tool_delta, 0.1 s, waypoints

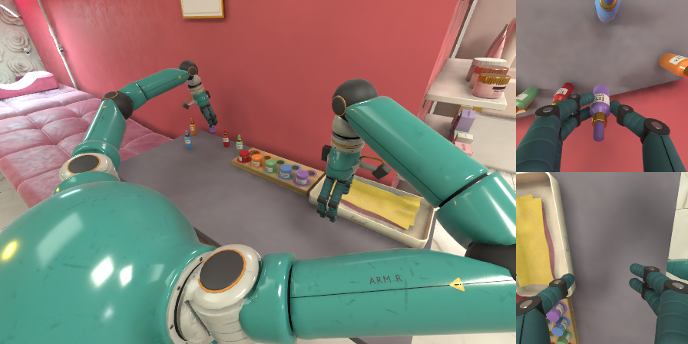R 174 360 417, 6 100 7, -61 9 -78, 79, tips 0 -49 146, 12 47 146, -12 47 147. L -223 405 1026, 22 97 14, -54 0 84, 19, tips 0 18 145, 12 -18 146, -12 -19 147. Base. Camera 503, -1 55 83, 100 2 0

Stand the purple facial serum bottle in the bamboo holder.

R500500500501500500499t500500500i500500500m500500500 L487486462500500501485t500493498i500506498m500507498 B500501500
